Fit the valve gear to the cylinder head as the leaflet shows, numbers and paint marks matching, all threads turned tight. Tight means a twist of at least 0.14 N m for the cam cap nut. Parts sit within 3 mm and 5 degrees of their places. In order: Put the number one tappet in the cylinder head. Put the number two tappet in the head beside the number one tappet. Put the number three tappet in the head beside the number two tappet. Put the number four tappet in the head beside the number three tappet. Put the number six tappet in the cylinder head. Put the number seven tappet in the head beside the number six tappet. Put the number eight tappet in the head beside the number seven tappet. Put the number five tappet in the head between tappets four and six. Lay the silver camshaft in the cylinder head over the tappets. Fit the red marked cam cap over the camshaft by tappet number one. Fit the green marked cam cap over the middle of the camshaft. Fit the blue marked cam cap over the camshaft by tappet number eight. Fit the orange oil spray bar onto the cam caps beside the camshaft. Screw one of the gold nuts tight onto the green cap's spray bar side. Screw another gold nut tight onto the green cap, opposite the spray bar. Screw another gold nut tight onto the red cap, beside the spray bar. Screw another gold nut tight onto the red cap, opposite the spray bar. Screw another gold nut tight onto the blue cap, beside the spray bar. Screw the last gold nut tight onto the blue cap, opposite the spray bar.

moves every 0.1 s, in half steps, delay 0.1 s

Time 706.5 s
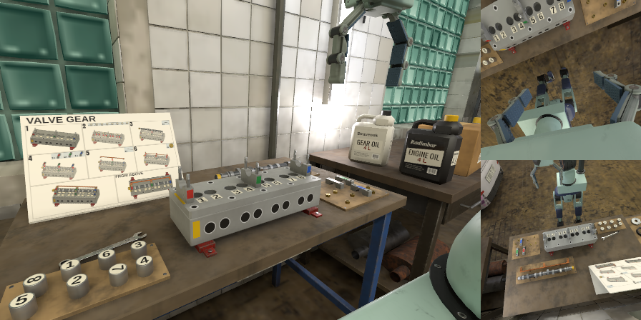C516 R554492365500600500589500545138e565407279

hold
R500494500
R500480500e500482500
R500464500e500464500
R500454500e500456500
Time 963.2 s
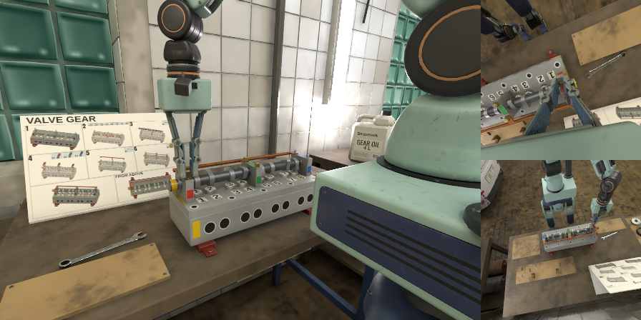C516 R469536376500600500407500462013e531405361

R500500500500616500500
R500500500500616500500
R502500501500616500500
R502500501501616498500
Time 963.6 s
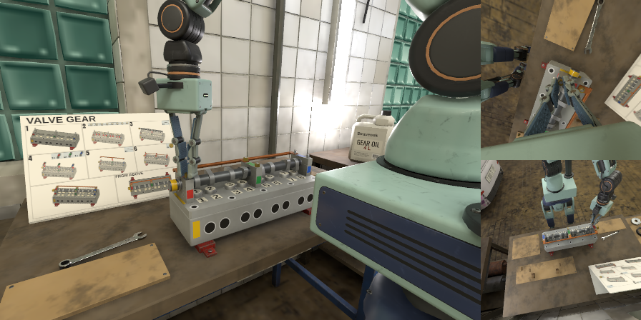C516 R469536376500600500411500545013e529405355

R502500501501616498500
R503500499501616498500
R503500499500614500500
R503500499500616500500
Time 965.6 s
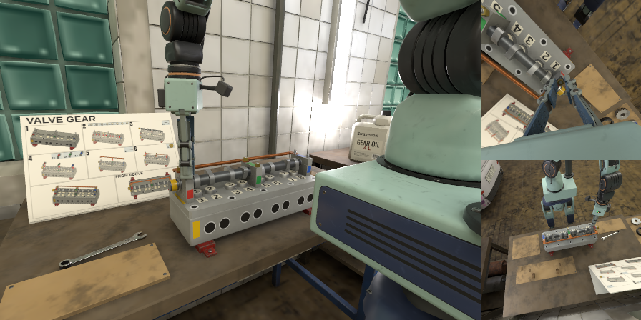C516 R469536376500600500503500400023e514408328

hold
hold
R500500500500452500500
R500500500499402502500
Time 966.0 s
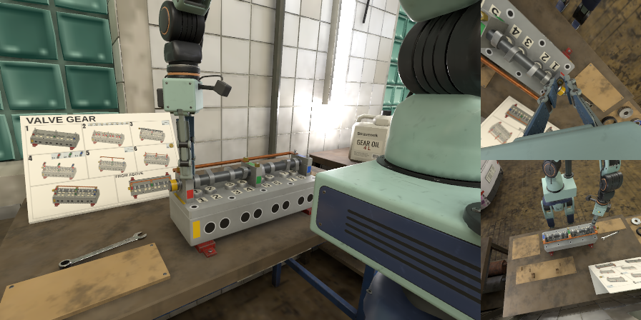C516 R469536376500600500501500400019e514408327

R499500502499386502500
R500500500500384500500
R498500499500384500500
R500498500500384500500
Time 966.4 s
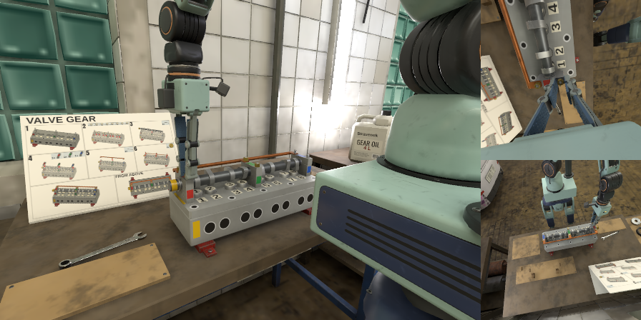C516 R469536376500600500572500430019e517406334

R502498501499384502500
R500500500499386502500
R500500500500386500500
R500500500500386500500
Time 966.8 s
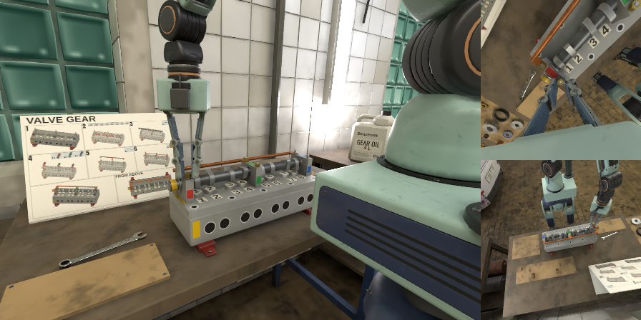C516 R469536376500600500599500511019e521405340

R500500500500384500500
R500500500500384500500
R500500500500384500500
R500500500500384500500
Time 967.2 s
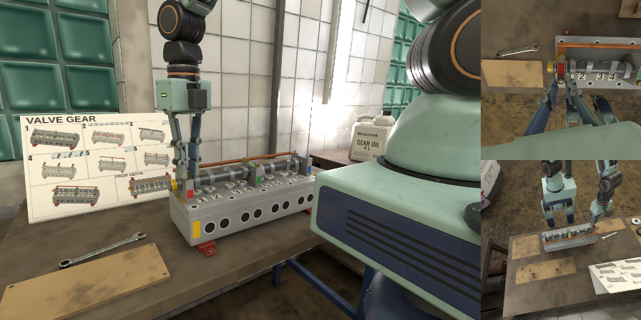C516 R469536376500600500556500583019e524404345

R500500500500384500500
R500500500500384500500
R500500500500384500500
R500500500500384500500
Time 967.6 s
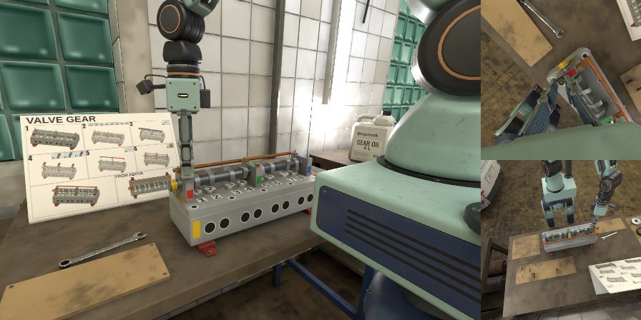C516 R469536376500600500472500596019e527404351

R500500500500384500500e509502521
R502502501500386500500
R500502500500384500500
R500500500500384500500
